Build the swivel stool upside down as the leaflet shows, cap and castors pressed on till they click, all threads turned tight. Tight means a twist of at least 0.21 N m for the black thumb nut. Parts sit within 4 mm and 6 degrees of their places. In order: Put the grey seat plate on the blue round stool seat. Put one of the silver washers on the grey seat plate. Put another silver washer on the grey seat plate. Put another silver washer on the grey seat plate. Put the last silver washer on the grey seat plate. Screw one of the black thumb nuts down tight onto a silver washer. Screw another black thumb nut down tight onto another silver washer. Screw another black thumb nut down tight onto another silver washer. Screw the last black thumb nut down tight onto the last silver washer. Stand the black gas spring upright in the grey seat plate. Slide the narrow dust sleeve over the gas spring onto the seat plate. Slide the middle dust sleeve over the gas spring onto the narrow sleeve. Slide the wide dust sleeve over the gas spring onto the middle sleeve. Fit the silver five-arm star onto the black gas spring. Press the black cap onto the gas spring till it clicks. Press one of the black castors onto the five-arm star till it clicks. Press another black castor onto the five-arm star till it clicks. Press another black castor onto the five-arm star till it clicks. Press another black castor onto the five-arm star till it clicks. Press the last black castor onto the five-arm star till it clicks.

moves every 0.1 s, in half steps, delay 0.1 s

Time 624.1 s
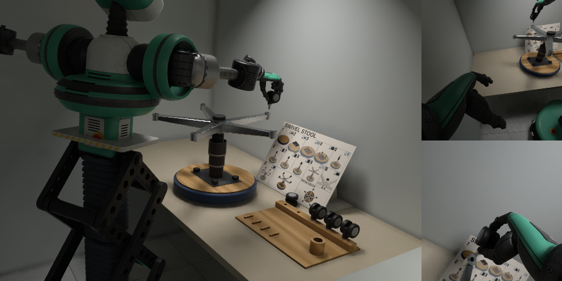C517 R573593734533592520579462548041t516518624i524568624m509578625r490543556l478542551e531557626 L355598739533588465428500430093t515507624i524399625m506399625r490460566l479461559e314542659

R496506492508500504500
R497510490506500506500
R498510494504500504500
R498508498
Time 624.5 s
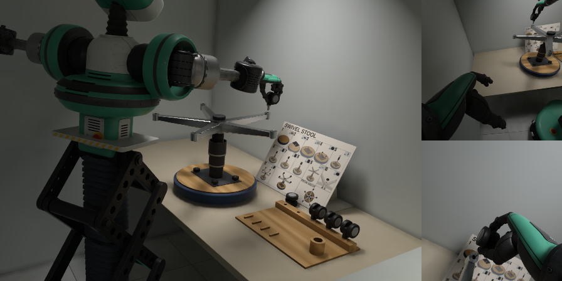C517 R572595733530592524580462547041t515518624i524568624m509578625r490543556l478542551e533558624 L355598739533588466428500430093t515507624i524399625m506399625r490460566l479461559e314542659

R498502500
hold
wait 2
R500500498
hold
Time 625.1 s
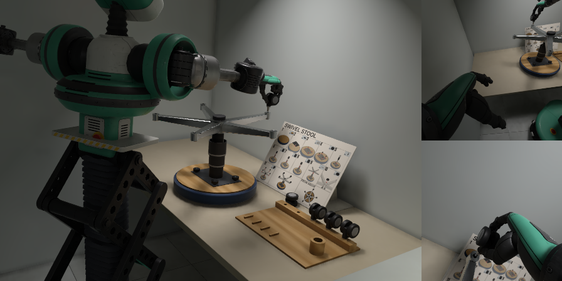C517 R572596733530592524580462547041t515518624i524568624m509578625r490543556l478542551e533559623 L355598739533588465428500430093t515507624i524399625m506399625r490460566l479461559e314542659

R500502498
R500504498
R498506498
R498508500e500496500
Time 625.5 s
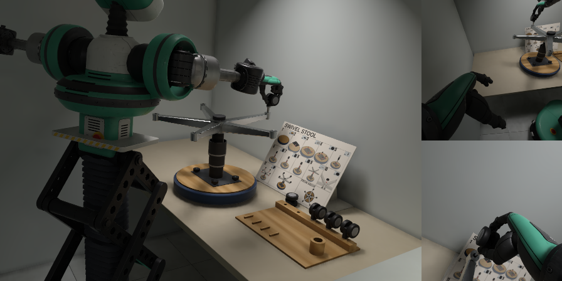C517 R572597733530592524580462547041t515518624i524568624m509578625r490543556l478542551e533559623 L355598739533588465428500430093t515507624i524399625m506399625r490460566l479461559e314542659

R500510500
R500510500
R500512500
R500510500t505549479i500488497m496468487
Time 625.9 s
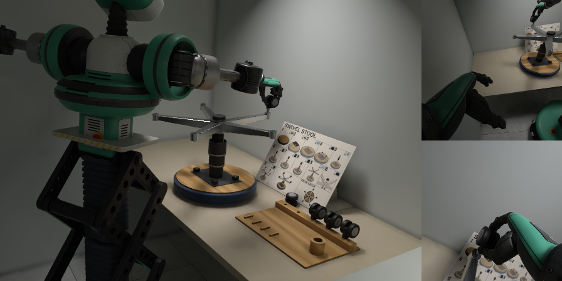C517 R572599733530592524580462547041t515518624i524568624m509578625r490543556l478542551e533559623 L355598739533588466428500430093t515507624i524399625m506399625r490460566l479461559e314542659

R500510498
R500510498
hold
hold
